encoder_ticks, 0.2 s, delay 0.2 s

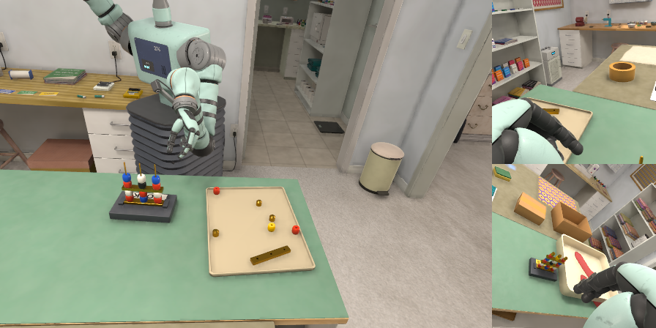R joints 151 47 -85 89 -108 112 -142, 406 4 474, 0 0 -100, 100 0 0, 81, tips 13 -10 103, 18 89 104, 3 90 105. L joints 28 17 31 133 40 -140 120, 441 462 161, 64 -2 -77, -4 -100 0, 14, tips 13 -21 105, 13 -58 106, 5 -36 62. Torso joints 238. Base. Camera 882 936 536, -73 -44 -53, -56 82 9
3761,2581,1079,3056,821,3318,427,81,13,-10,103,18,89,104,3,90,105,2368,2238,2406,3567,2500,454,3411,14,13,-21,105,13,-58,106,5,-36,62,238,0,0,2048

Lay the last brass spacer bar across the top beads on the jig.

3761,2581,1079,3057,821,3318,427,81,13,-10,103,18,89,104,3,90,105,2368,2238,2406,3566,2499,454,3411,43,12,2,106,12,-83,106,5,-36,62,238,0,0,2048
